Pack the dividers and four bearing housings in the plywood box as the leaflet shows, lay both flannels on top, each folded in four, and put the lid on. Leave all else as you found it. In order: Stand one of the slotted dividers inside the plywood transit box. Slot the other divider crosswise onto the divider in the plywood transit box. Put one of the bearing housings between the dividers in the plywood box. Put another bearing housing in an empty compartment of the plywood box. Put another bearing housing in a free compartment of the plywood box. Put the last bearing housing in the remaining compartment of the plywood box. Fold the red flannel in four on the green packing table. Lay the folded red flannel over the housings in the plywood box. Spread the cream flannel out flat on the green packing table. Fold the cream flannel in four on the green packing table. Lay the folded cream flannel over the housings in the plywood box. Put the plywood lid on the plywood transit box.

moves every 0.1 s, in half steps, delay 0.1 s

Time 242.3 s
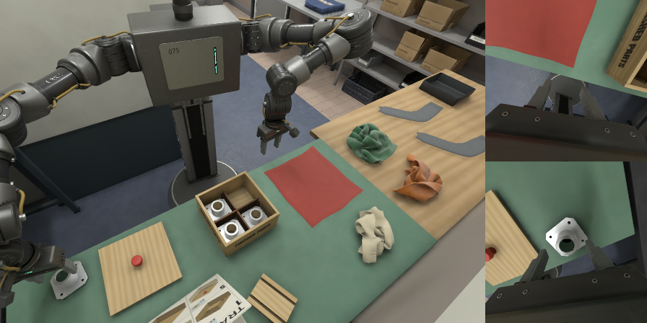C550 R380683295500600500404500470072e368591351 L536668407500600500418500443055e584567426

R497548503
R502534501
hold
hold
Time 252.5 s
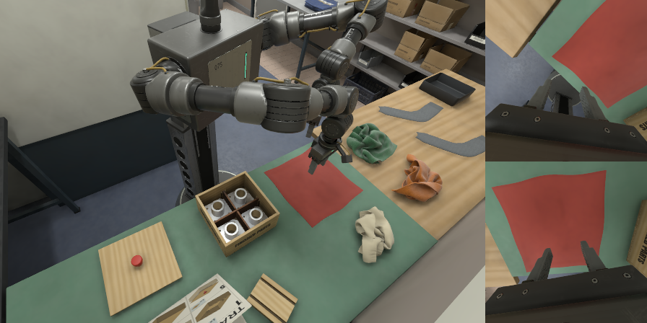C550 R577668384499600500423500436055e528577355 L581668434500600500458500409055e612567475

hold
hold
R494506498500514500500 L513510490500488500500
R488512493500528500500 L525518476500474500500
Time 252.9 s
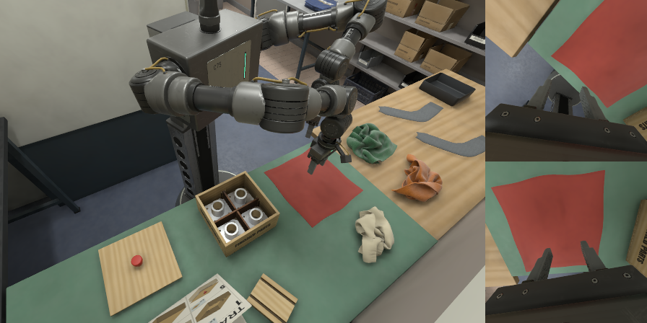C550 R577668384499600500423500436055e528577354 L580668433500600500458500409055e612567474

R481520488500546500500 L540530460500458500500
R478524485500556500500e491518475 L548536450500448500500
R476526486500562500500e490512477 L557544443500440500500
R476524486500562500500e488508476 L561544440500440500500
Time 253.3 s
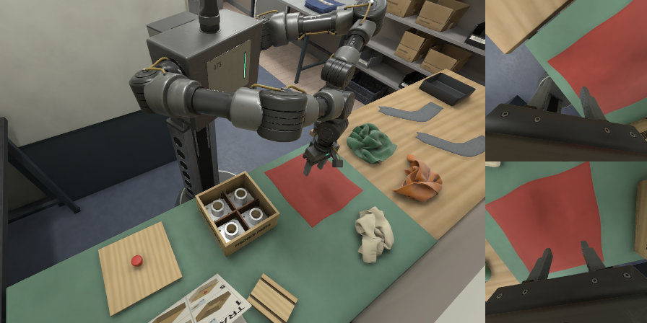C550 R574671382500600500410500457055e527581351 L587673427500600500480500402055e613572472

R474528485500564500500 L563546439498440499500
R473530482500564500500 L563546439498440499500
R473532482499564502500 L561546439498440499500
R473530482499564502500e486514475 L559546440500440500500
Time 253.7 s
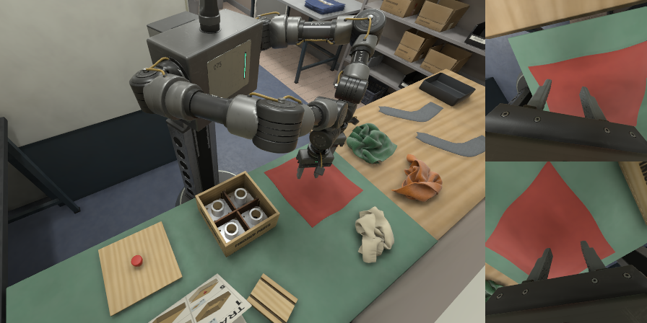C550 R569676380500600501400500497055e525584345 L598682416500600500518500402055e613580466

R472528484500566500500e489514480 L551550449500448500500
R472526484500566500500e484514474 L541552463501460498500
R474528485500564500500 L523548479499476497500
R474530485500564500500 L508538490
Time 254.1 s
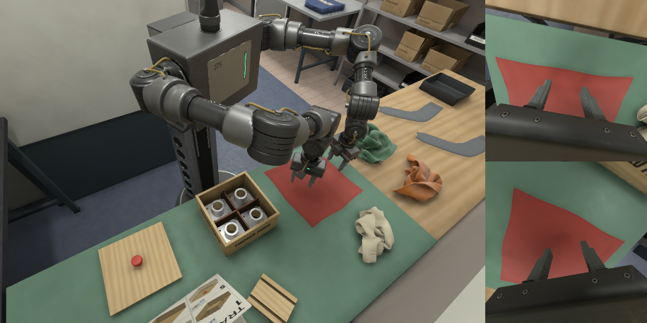C550 R564683376500600500410500543055e521589340 L609692406499600501552501415055e611592458

R474528483500564500500 L501522498
R474528485500564500500
R477534488500554500500
R482540491500542500500
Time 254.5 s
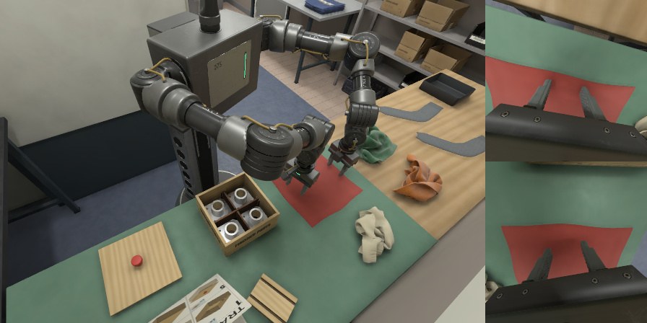C550 R559687373500600500431500572055e519594336 L609696406500600500554500416055e611594457

R490542494499524502500
R497536497
R500524500
hold
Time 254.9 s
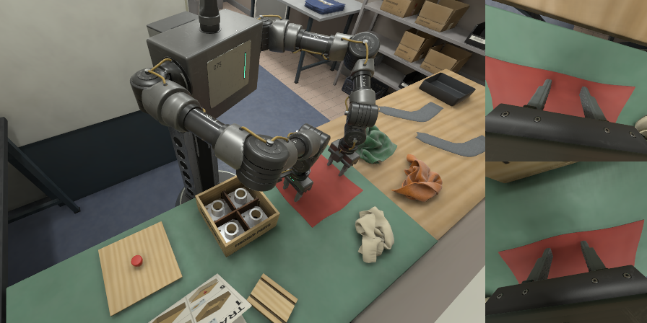C550 R557695372499600500446499584055e518601335 L609696406500600500554500416055e611594457

hold
hold
R497500501 L493500508
R495500502500498500500 L487500516500498500500
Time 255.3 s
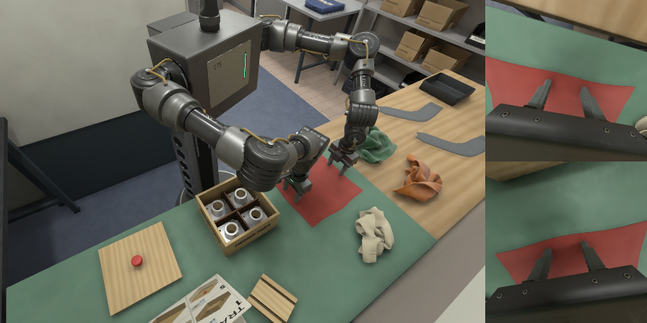C550 R557696372499600500446500584055e518602335 L609696406500600500554500416055e611594457

R495504502 L487504516
R497510501 L493508508
R498518499 L497516501e498506495
R500522500 L500522500
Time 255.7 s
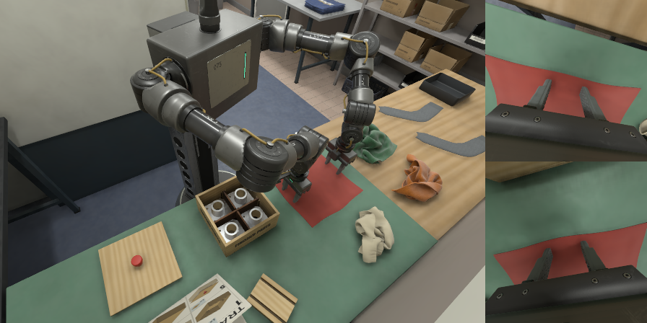C550 R556697372499600500445500584055e518602334 L607697408500600500555500416055e612594459

R500516500 L500518500
hold
hold
R500518500 L500518500
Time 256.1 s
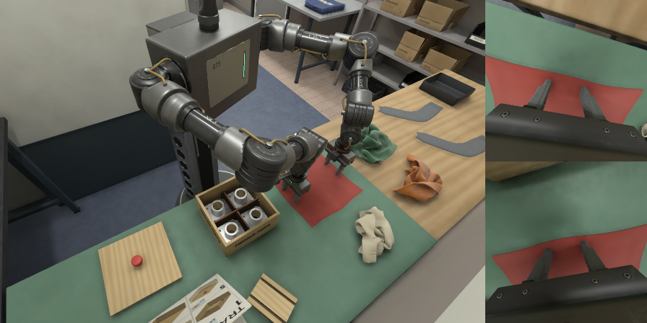C550 R556698372500600500445500584055e518603335 L607698408501600500555500416055e612595458

R500520500502500501490 L500520500499500502490
R500520500502500501490 L500522500499500502490
R500522500502500501490 L500522500499500502490
R501522498500500500490 L503522499499500502490
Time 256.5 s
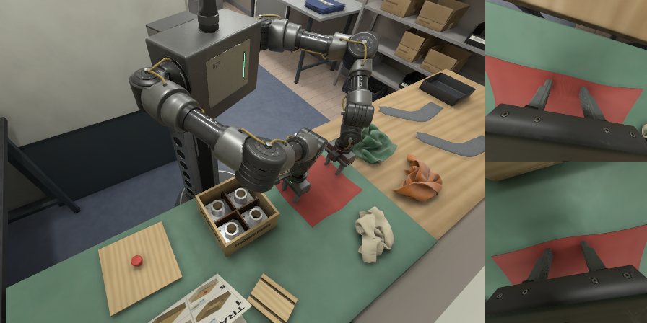C550 R556698373500600500445500584046e518603335 L607698408501600500555500416046e612595458

R501522498502500501490 L503522499499500502490
R501522496502500501490 L503522497499500502490
R502522494502500501490e500504500 L503522499499500502490
R501522496499500502490e504504506 L504522500501500503490
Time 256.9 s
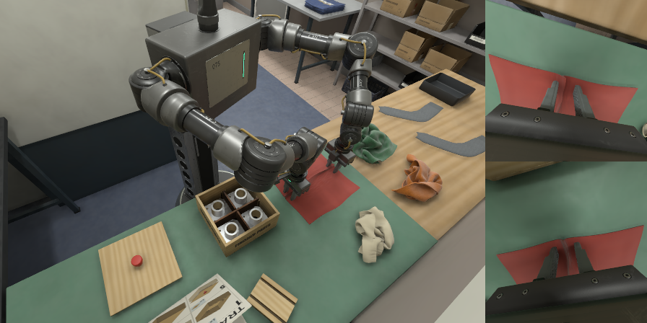C550 R556698373500600500445500584027e518603335 L607698408500600500555500416027e612595458

R501522496499500502490 L504522500501500503490
R501522498501500503490 L504522500500500500491
R501522496502500501491 L504522500500500500491
R501522496502500501493 L502522501499500502495
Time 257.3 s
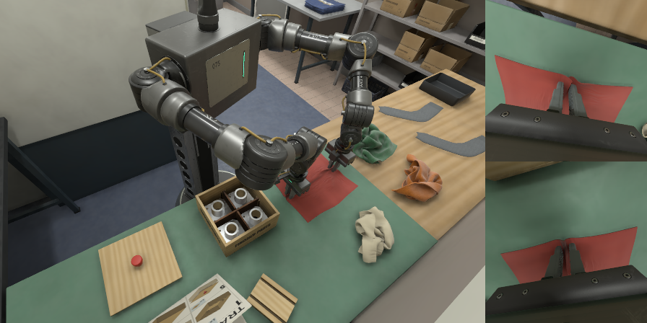C550 R556698373500600500445500584014e518602335 L607698408500600500555500416011e612595458

R500522496500500500495 L504522500501500503495
L504522500
hold
hold
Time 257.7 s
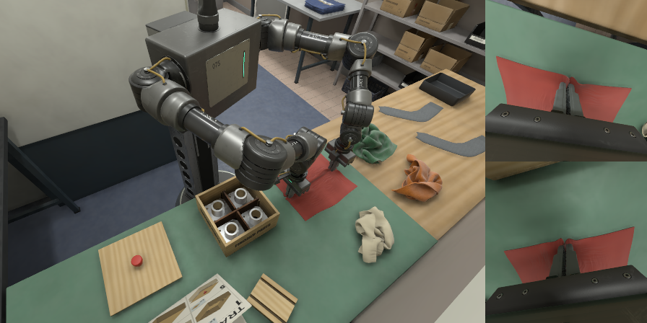C550 R556698373501600500445501583004e518602335 L607698408500600500555500416004e612595458

L504522500499500502490
hold
hold
L504522500502500501500
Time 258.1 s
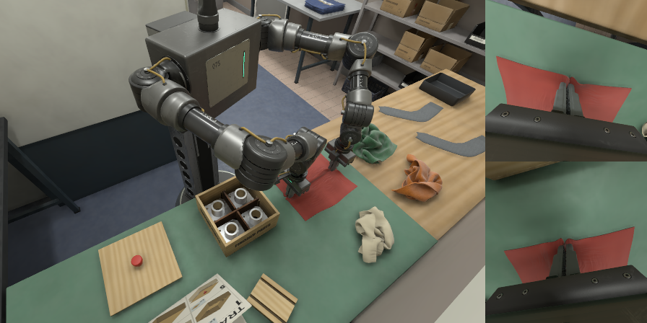C550 R556698373501600500445501583004e518602335 L607698408500600500555499416003e612595458

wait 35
R500520496
R500518496 L504520500
hold
hold
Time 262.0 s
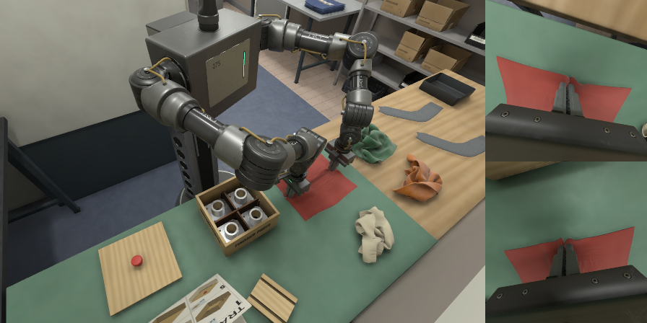C550 R556698373501600500445501583004e518602335 L607698408501600500555500416003e612595458

R500502496501506503500 L507502492501504503500
R497484497501510503500 L513484484501510503500
R495454496500516500500 L519454469500518500500
R494424500500522500500e494436489 L518426460500522500500
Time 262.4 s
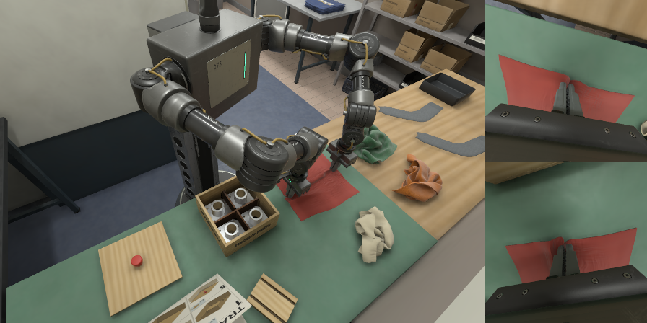C550 R556697372499600500448499586003e518602335 L609697406499600501552501414003e611594458

R491408501500526500500e492416493 L517408453500524500500
R492408499500526500500e492402499 L517406447500526500500
R496414490500526500500e488408502 L519412437500528500500
R499418482499526502500 L520416428500528500500
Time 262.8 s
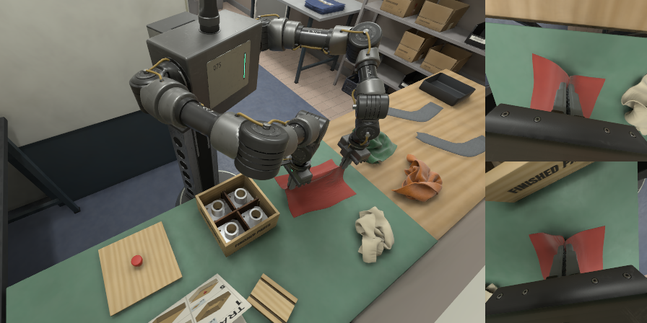C550 R555680372500600500462500593003e516589333 L612680397500600500538501407003e608584453

R500424474499528502500e479436494 L519424421500526500500
R499426470500526500500e474434494 L517428416501526498500
R502434468500524500500e474436496 L514436417501524498500
R502444468502520501500e476452495 L511446425501520498500
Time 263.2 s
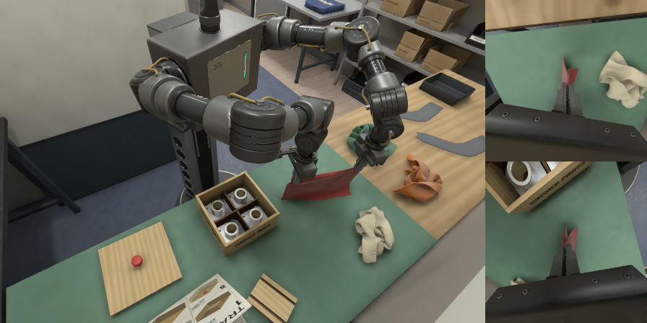C550 R555665368500600500479500598003e512574332 L616666382499600501521501402003e599576441

R503462476502516501500 L509460441498516499500
R503474482500512500500 L508474458498512499500
R501488492 L505488478
hold
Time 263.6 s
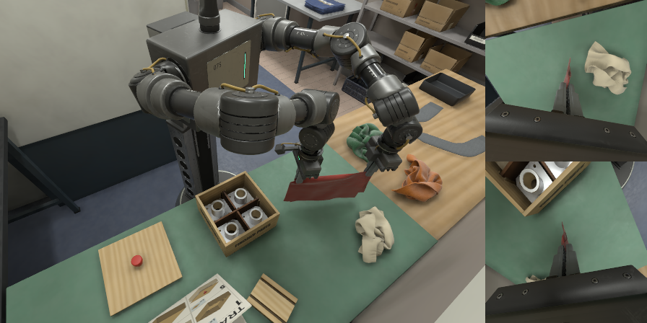C550 R556658363500600500489500599003e508567331 L617658371500600500511500401003e586576427

hold
hold
hold
hold
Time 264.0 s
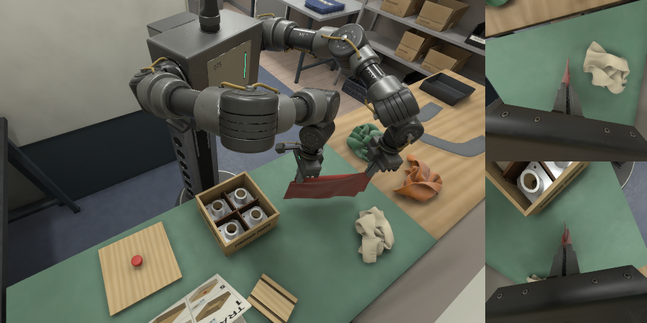C550 R556658363500600500489500599003e508567331 L617658371500600500511500401003e586576426

R500500500
hold
hold
hold
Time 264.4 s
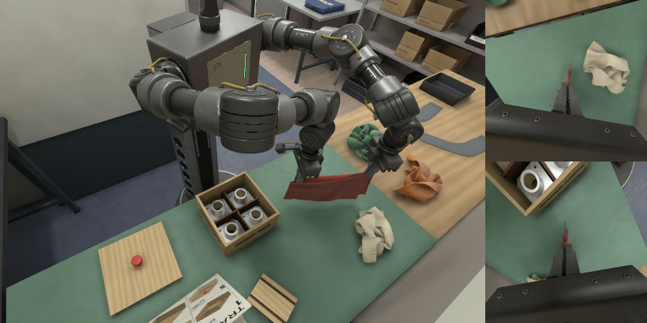C550 R556658363500600500489500599003e508567331 L617658371500600500511500401003e586576426

hold
hold
hold
hold
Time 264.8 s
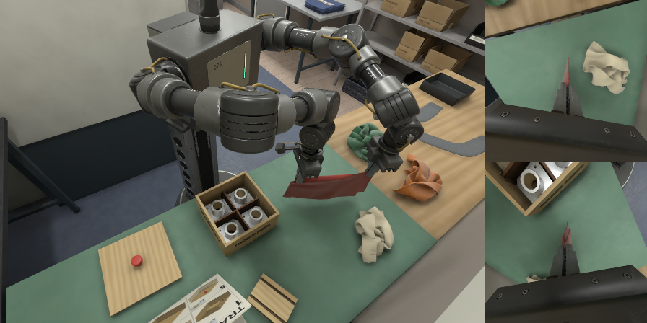C550 R556658363500600500489500599003e508567331 L617658371500600500511500401003e586576426

hold
R498514510 L500512511
R496530520 L497528523
R495554539 L495552543
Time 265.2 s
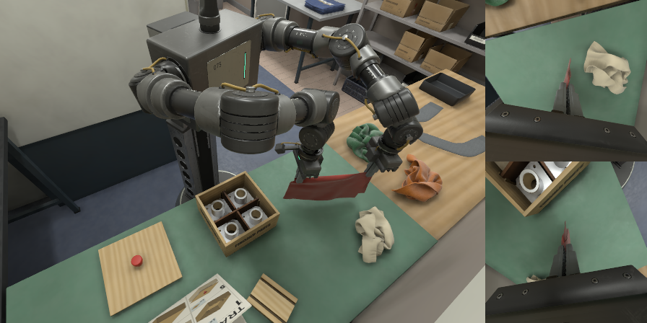C550 R555660365500600500489500599003e509569331 L617661373500600500511500401003e588577428

R495568554500498500500 L494568558
R491578570 L493578571e567518570
R491580576 L491582576e562524570
R487580579 L489580580500498500500e555524567
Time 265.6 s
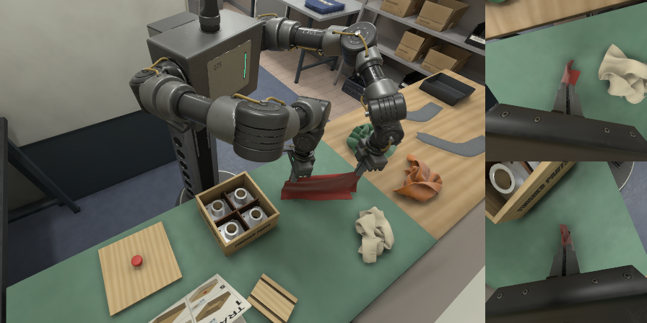C550 R554674376500600500488500599003e517579336 L616674385500600500511500401003e599580440

R487578579 L487578581
R487572575e541556547 L489572575
R489568571e538554550 L489568569
R490558561e531544545 L490558561
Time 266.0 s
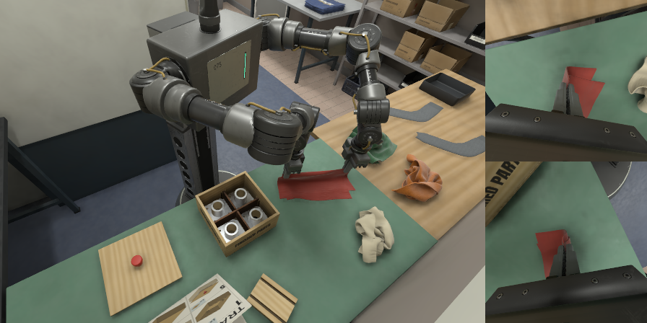C550 R552686388500600500488500599003e523587342 L614687398500600500512500401003e606584449

R492546551 L491546550
R494532536 L493532538
R493524527 L495524528
R498512514 L497514514
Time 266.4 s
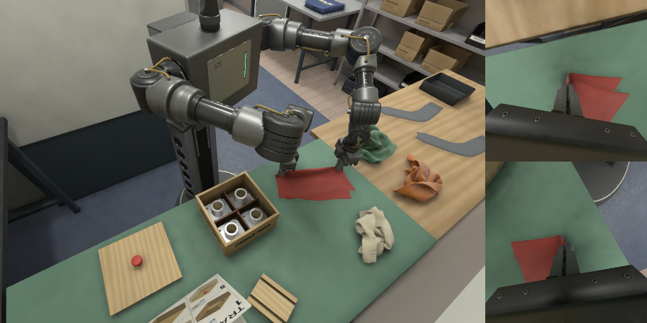C550 R551695398500600500488500599003e528596351 L612695407500600500512500401003e611589457

hold
R500502500
L500500500
hold
